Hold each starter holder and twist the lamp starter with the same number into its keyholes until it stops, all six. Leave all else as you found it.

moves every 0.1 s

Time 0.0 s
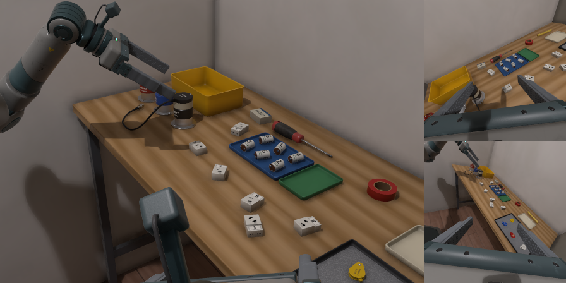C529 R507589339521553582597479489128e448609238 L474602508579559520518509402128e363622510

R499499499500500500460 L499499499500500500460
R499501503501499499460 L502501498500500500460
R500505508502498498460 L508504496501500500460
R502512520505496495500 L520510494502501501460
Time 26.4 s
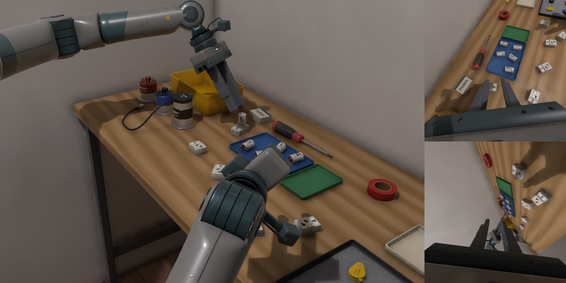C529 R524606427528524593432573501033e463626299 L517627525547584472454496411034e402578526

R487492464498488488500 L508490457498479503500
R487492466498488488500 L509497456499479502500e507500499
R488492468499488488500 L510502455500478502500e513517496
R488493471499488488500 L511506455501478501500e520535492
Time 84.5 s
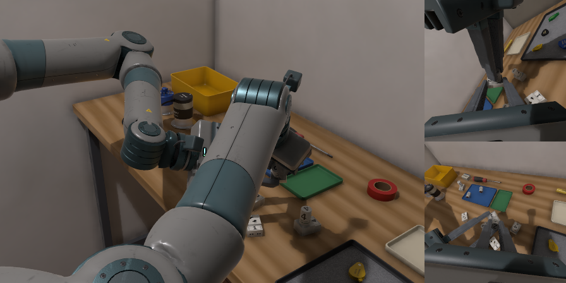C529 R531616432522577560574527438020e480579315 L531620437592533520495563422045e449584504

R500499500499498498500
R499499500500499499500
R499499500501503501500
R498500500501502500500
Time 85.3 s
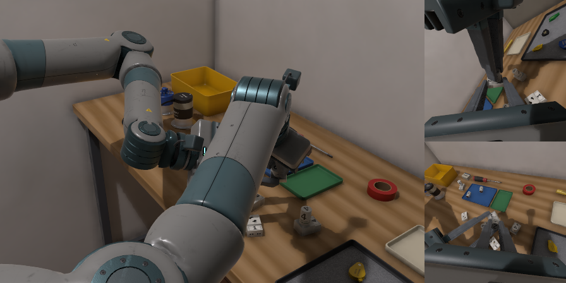C529 R531615432523577560575525439020e480579316 L531620437592533520495562422045e449584504

hold
hold
R499500500501503502500
R499500499502506505500
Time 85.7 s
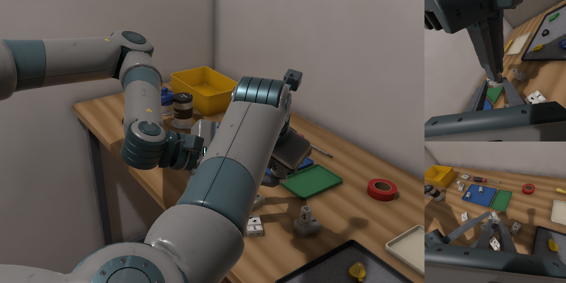C529 R531615432523577560574526438020e480579316 L531620437592533520495562422045e449584504

R499501499504511508500
R499501499505515511500
R499501499505517513500
R499500499505518514500
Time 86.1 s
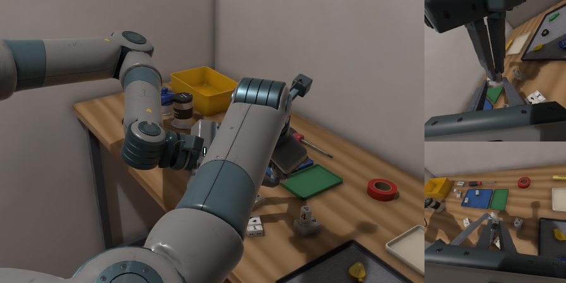C529 R531615432523577560558539428020e479580316 L531620437592533520495563422045e449584504

R499501500505519514500
R499500500506519514500
R499500500506519514500e498510506
R499500499506519514500
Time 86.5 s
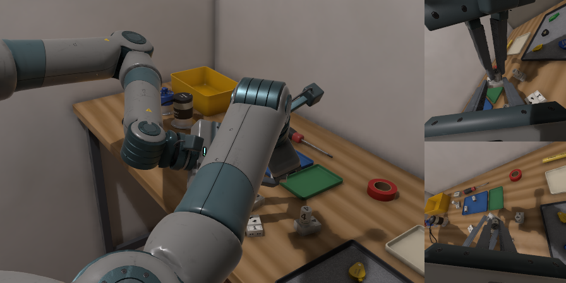C529 R531615432523577560534552421020e479581316 L531620437592533520495563422045e449584504

R499501499505518514500
R499501499505518514500
R499501500505516512500
R499500500504514511500
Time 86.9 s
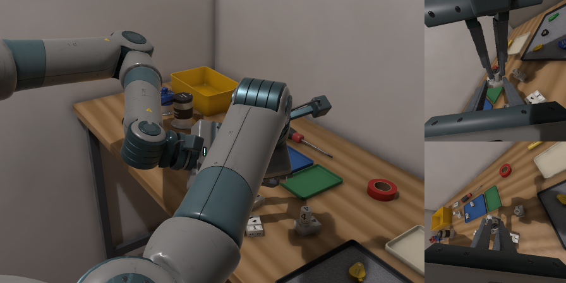C529 R531616431523577560510560420020e479584317 L531620437592533520495563422045e449584504

R499499499503511508500
R498498498503509506500
R498497498502506504500
R498497498 L499498499500499499500
